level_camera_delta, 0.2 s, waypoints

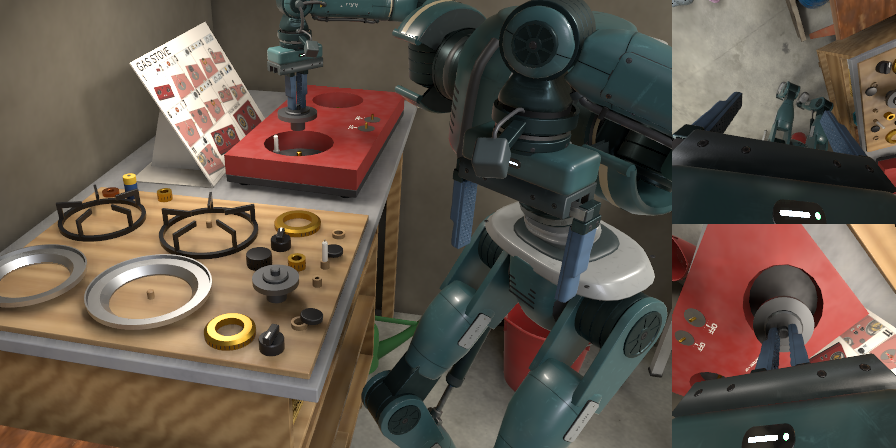R -84 420 1302, 0 100 0, -78 0 -63, 14. L 168 317 507, 0 100 0, -64 0 76, 110. Base. Camera 586, 0 48 88, 100 0 0

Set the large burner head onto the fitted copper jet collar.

R500503500500500500486 L500501500500501500500 B500500500
